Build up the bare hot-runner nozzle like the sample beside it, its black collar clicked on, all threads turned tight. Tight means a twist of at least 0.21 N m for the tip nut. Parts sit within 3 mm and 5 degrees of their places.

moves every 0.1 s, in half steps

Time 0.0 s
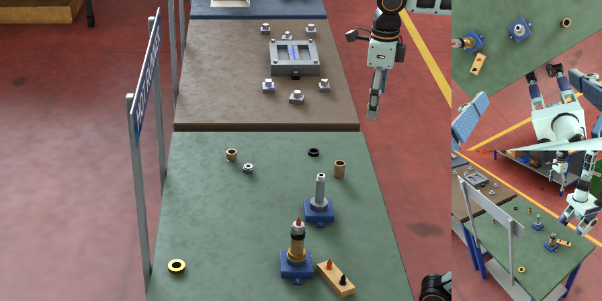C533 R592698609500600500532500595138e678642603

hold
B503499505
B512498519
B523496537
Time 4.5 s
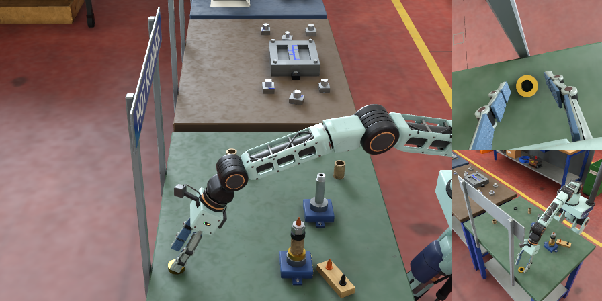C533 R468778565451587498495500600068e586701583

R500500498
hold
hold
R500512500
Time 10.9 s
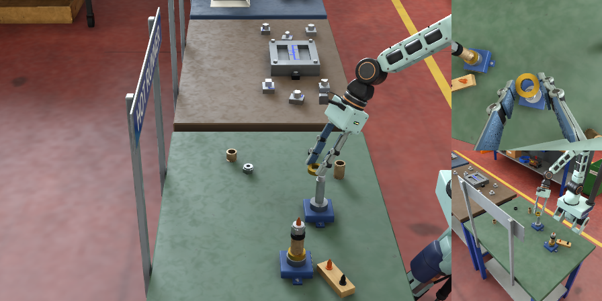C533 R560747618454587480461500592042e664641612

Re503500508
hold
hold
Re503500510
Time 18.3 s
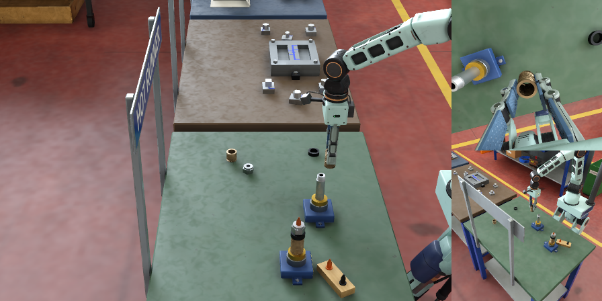C533 R573756645500600500505500600032e641644609

R458442430
R458442430
R458444430
R459454434
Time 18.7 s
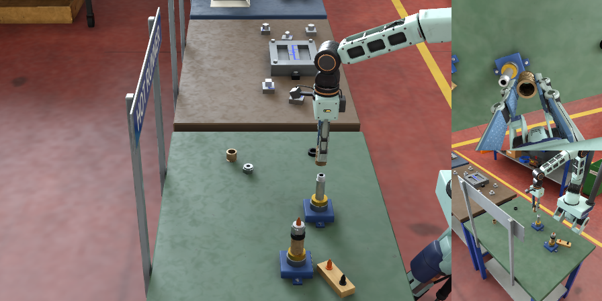C533 R563743629500600500506500600032e642644606

R464474444
R473496459
R488514479
R497520494
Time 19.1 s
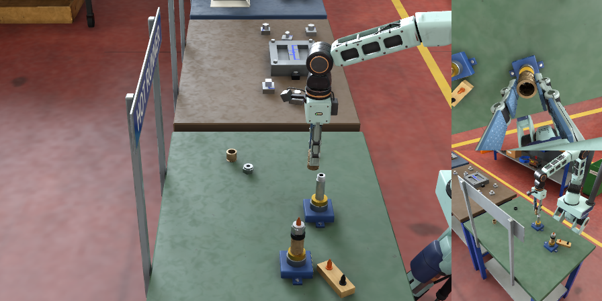C533 R558741620501600500505500600032e639645603

R500512500
R500504500
hold
hold
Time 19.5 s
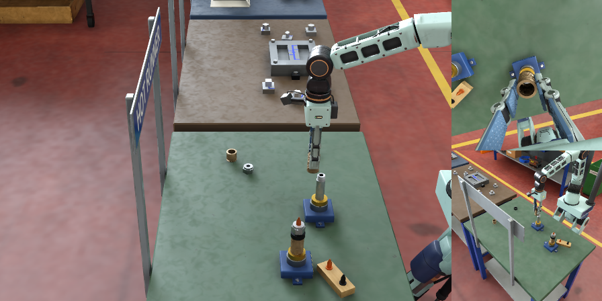C533 R558743620500600500505500600032e639645603

R518502496
R533504490502500498500
R531510493
R515518494
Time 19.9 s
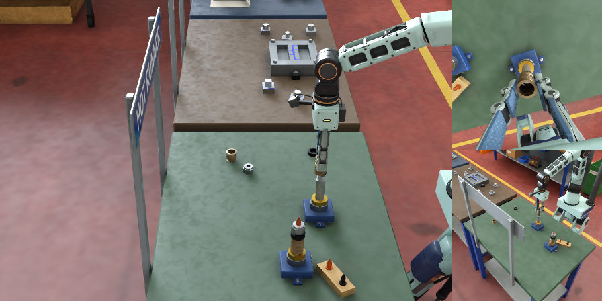C533 R563745619501600501506499600032e643644604

R506522499
R502522500
R502526500
R500530500
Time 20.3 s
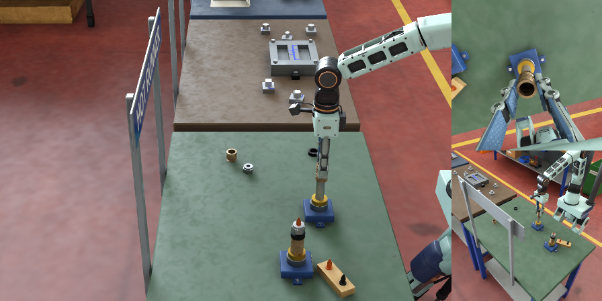C533 R564750619502600501505499600032e641645603

R498540500
R500550500e478508484
R502552502
R502546500
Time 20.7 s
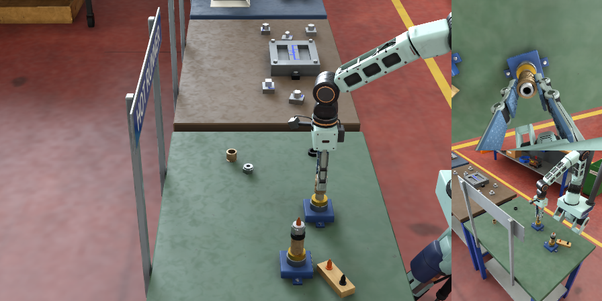C533 R564761618502600500505499600032e636646601

R500536500
R500526500500500500517
R500512500
hold
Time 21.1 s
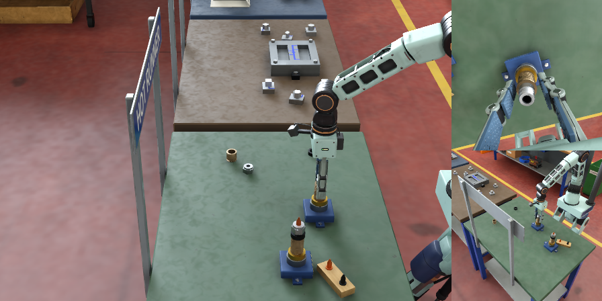C533 R564766619502600500505499600049e633648600

hold
R500500500
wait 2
R500474500
R500446500
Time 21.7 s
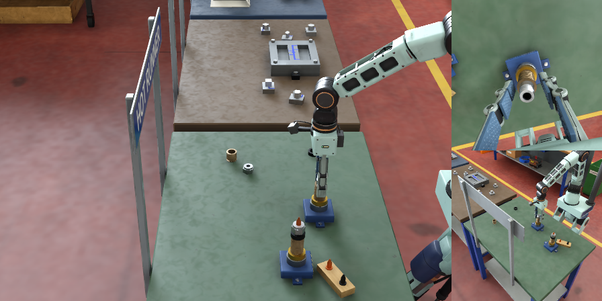C533 R563762619501600501505499600049e634647600

R501420506
R500412520500500500511
R504436552
R505472584
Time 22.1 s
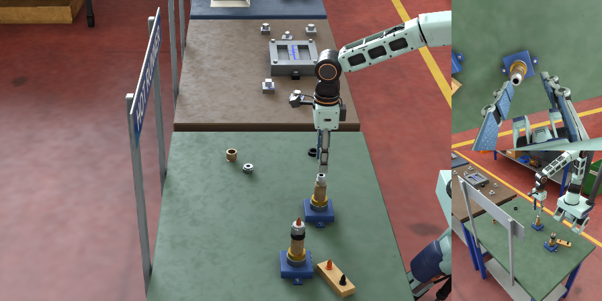C533 R564747624501600501505499600054e642644605

R506512596
R509538600500498500500
R509548598
R507550598
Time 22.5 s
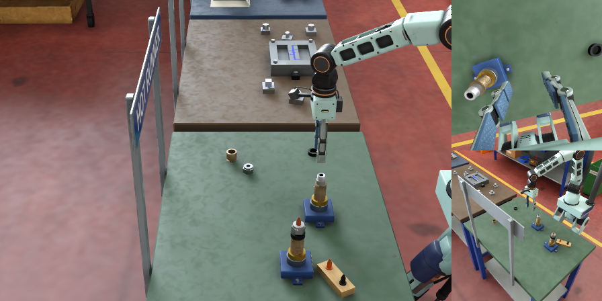C533 R566755648501600500504500600060e635646608

R506550596e446524518
R509550598
R508548596502498502500
R508548596
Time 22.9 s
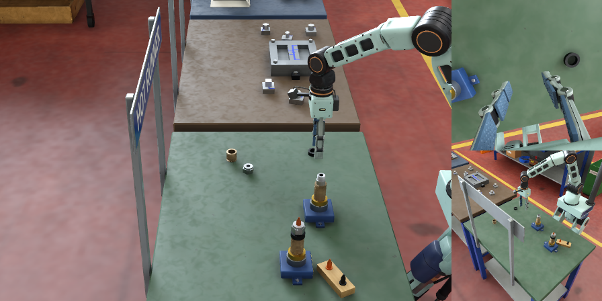C533 R568766670501600500503500600060e623652615

R508548596
R506548594500498500500
R506546588
R506538576
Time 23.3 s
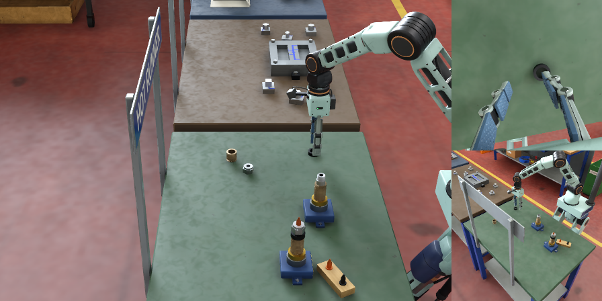C533 R569776689501600499502501600060e613661627

R506526554502500502500
R502518536
R500510518
hold
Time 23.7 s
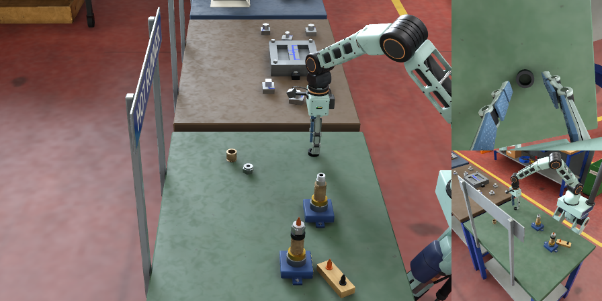C533 R569779696500600500502500600060e610665633

Re495500494
R502500500
hold
R500500500
R498502500
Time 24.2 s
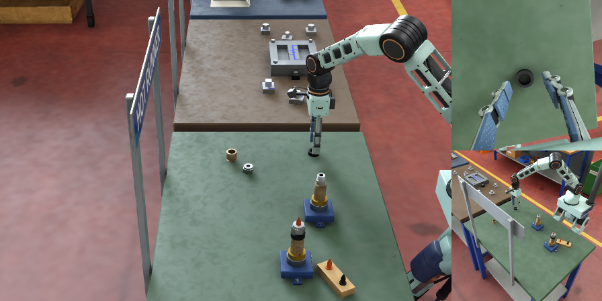C533 R570779696500600500502500600060e609665633

R498512498
R498524496
R498524496
R498516498
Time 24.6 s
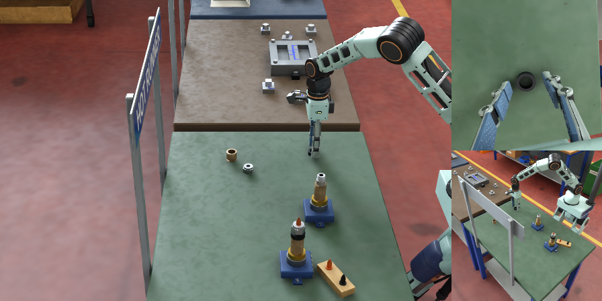C533 R569783696500600500502500600060e608666633

R500510500
R500506500
hold
hold
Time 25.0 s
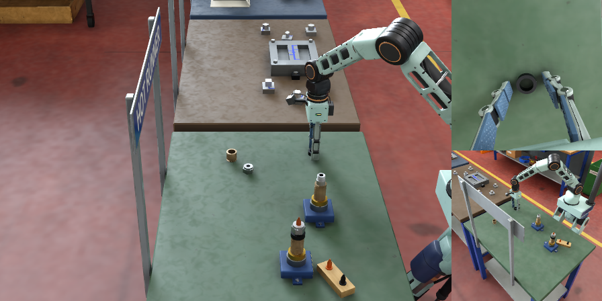C533 R569785696500600500502500600060e607667633

R500500500500500500460
R500500500500500500460
R500500500500500500460
R500500500500500500460
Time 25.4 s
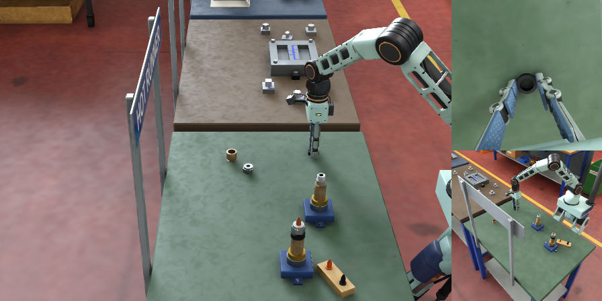C533 R569785696500600500502500600035e607667633

R500500500500500500465
hold
R500496500
R500478496
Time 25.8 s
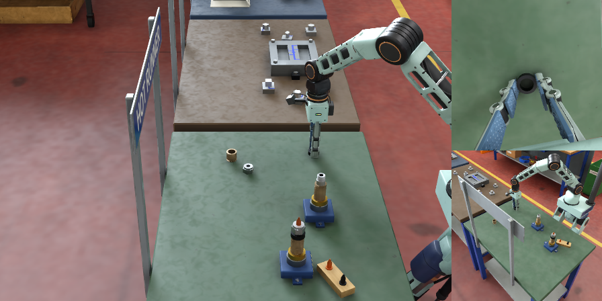C533 R569784696500600500502500600034e607667633

R499458488
R496446462
R491444437
R487446419
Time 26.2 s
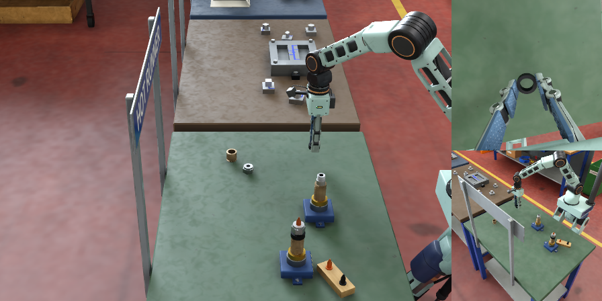C533 R568772686500600501502499600034e613660627

R486454413
R486458413
R488458413e537474452
R488456411e539476455
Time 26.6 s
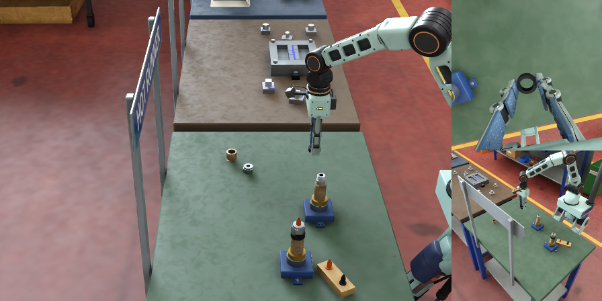C533 R565763666500600501502499600034e621653615

R486456409e542476463
R486458413e539480470
R486458411e539482474
R486456409e540484478
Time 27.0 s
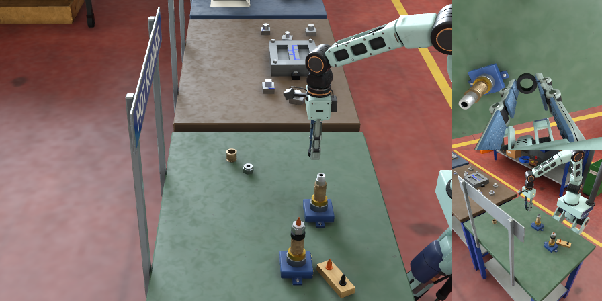C533 R562755649500600501502499600034e631648608

R486456409e536486480
R486458411e530488483
R486462413e527492485
R490478423e517496486
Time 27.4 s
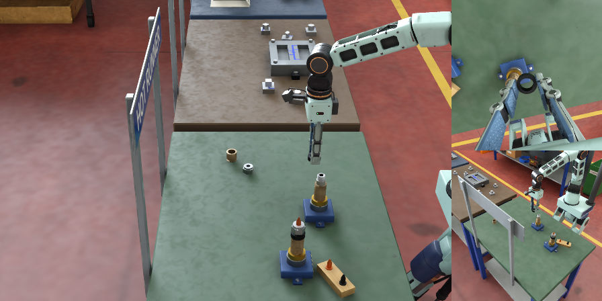C533 R559745627500600501502499600034e638646604

R491498437e505500487
R494514464e497500490
R497522488
R500516498
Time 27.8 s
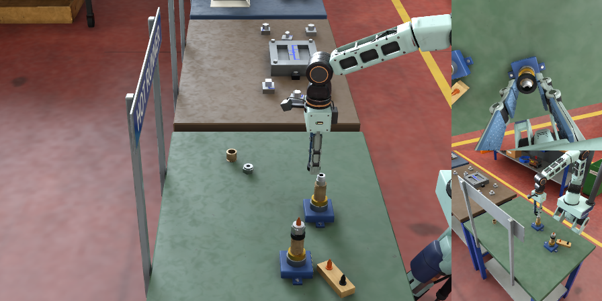C533 R558747620501600500502500600034e637646602

R500508500500498502500
hold
R500500500500500500500
hold
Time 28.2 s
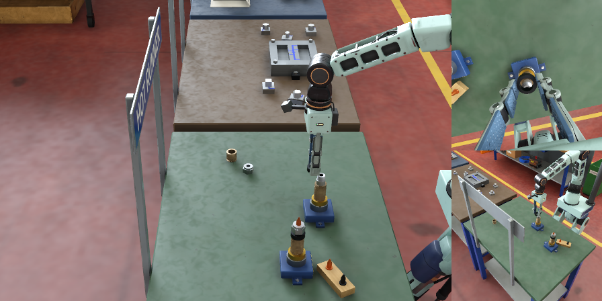C533 R558748620500600500502500600034e637646602

hold
R520502496500500498500
R535506492
R527512493500500498500
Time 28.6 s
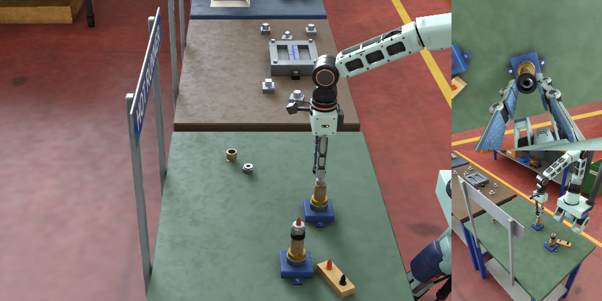C533 R563749619501600500502500600034e640645603

R512518497
R502524498
R502524500
R502524500
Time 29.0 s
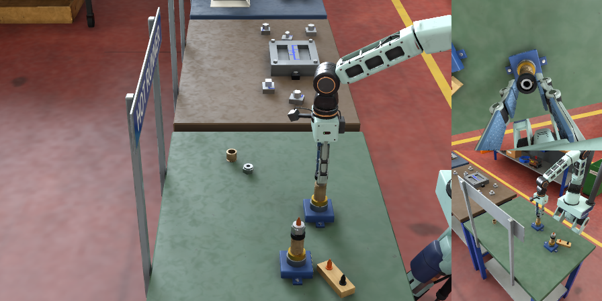C533 R564754619502600500502500600034e639645602

R500524500
R498522500
R500518502
R502514502
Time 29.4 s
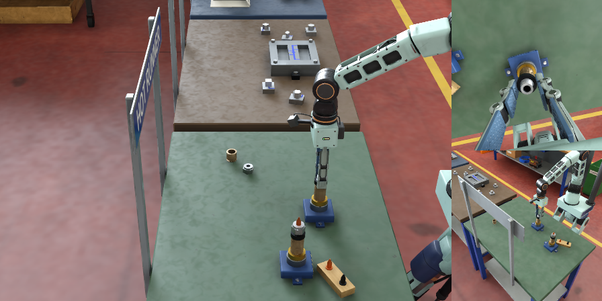C533 R563758618502600500502500600034e637646601

R502518502
R500524500
R502528500
R502526500
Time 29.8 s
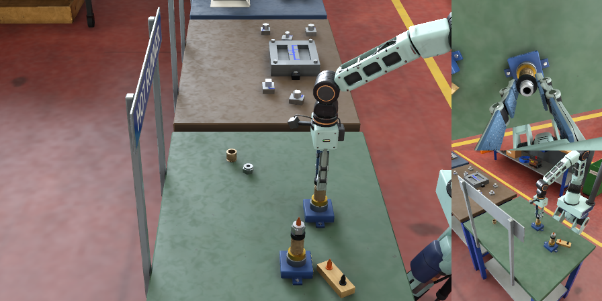C533 R563760619501600500502500600034e636646601

hold
hold
R500508500
R500502502500500498512
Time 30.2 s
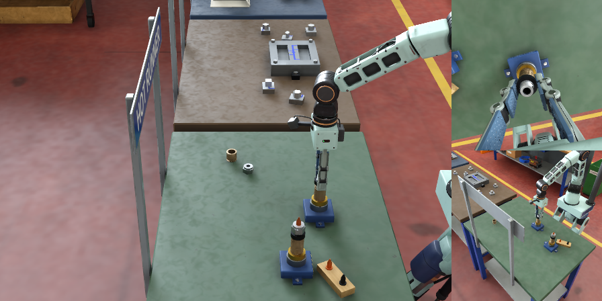C533 R563760619501600500502500600033e636646601

hold
hold
hold
R500498498
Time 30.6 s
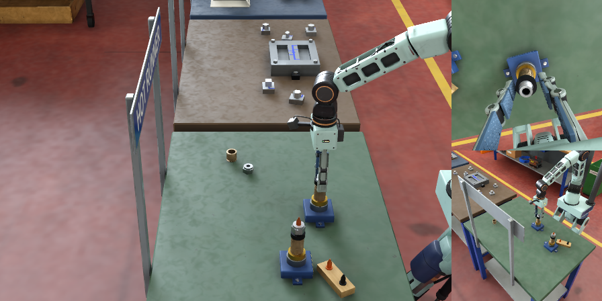C533 R563760619502600500502500600046e636647601

hold
hold
hold
R500486500
R500474500
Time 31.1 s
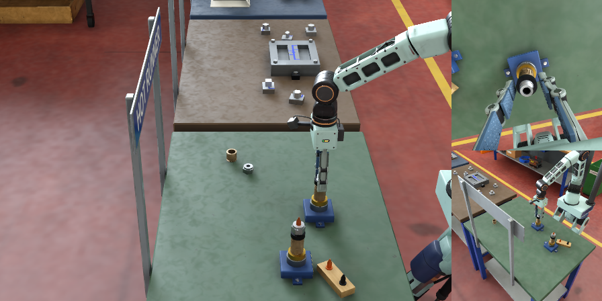C533 R563759619502600500502500600046e636646601

R500472500
R500480500
R500490500
hold
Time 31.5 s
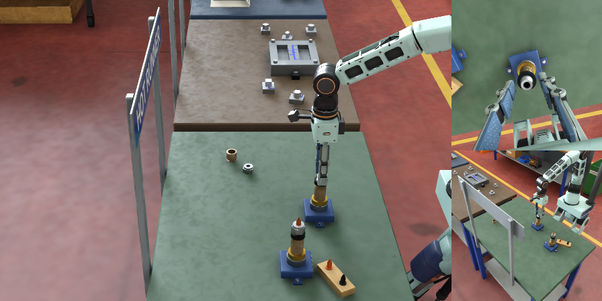C533 R563754619502600500502500600045e639645602

hold
R500500500500500500480
hold
hold
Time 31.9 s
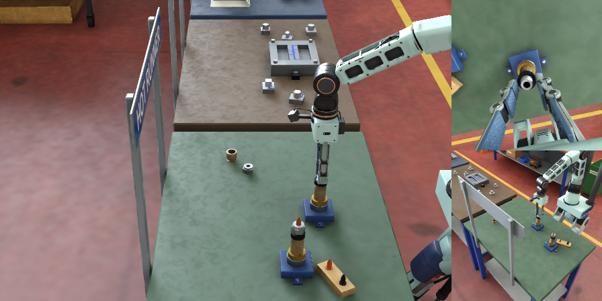C533 R563754619502600500502500600028e639645602

hold
hold
hold
R500504500
R500510500
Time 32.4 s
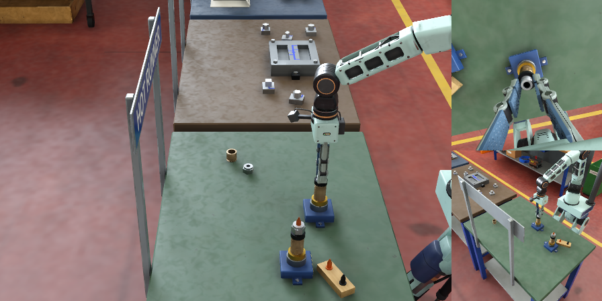C533 R563755619502600500502500600026e638645602

R500514500
R500516500
R500524500
R500530500
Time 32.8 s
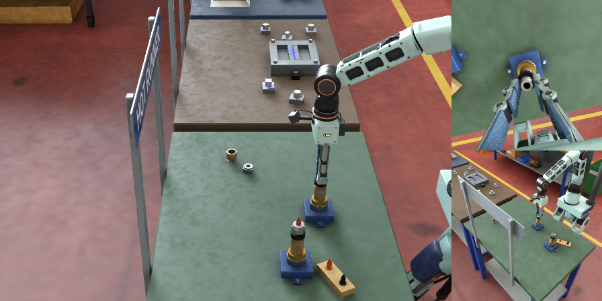C533 R564756618501600500502500600026e638645602

R500536500
R500542502
R500544500
hold
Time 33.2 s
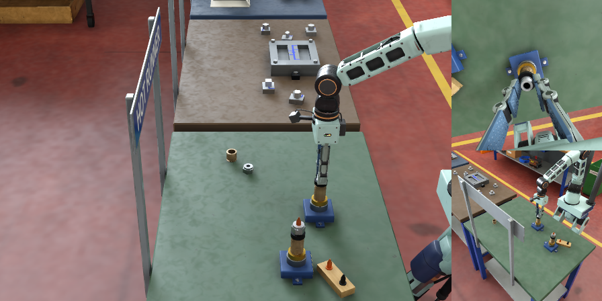C533 R564756619500600499502501600027e638645602

R494504501500500498500
hold
hold
hold
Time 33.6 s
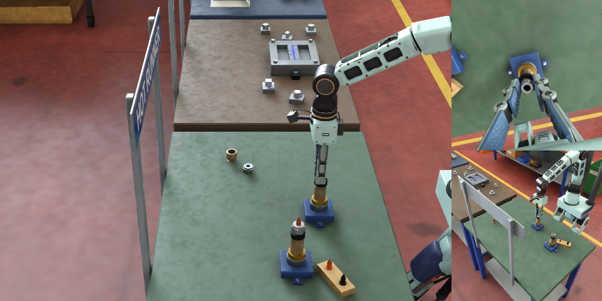C533 R563755619501600499502501600025e638646602

hold
R502504500500500500500
R500502500
R502500500500500500507
R504496500
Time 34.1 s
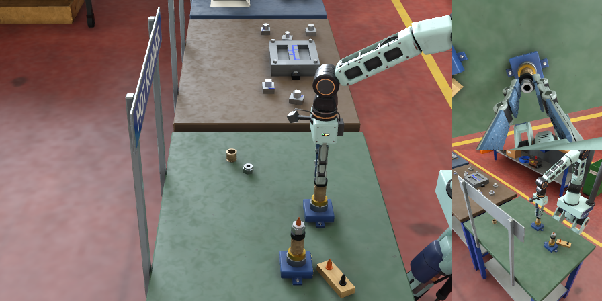C533 R563755619500600499502501600026e638646602

R506488497
R504470496
R501454492
R501452468500504500500
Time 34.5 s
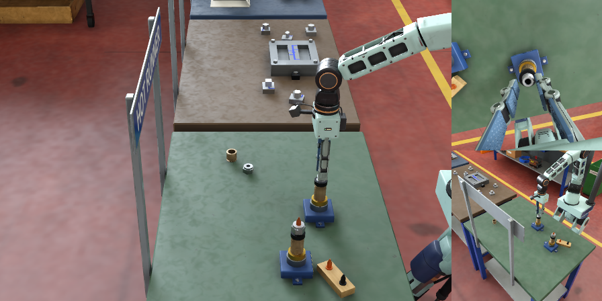C533 R563749618500600499502501600032e642644604

R499462440500508500500
R497494418500512500500
R498528410500514500500
R498548408500514498500
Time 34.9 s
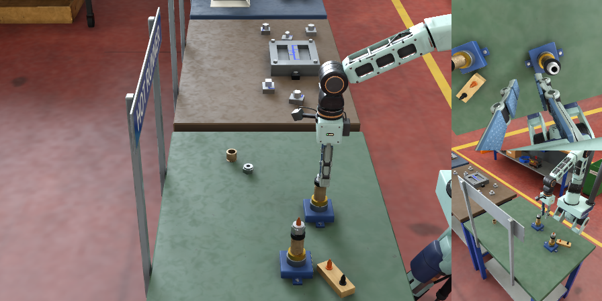C533 R563746604500600499509501600032e644644601

R498548410500512500500
R500548409500512500500
R500548409500512500500
R498548410500512502500
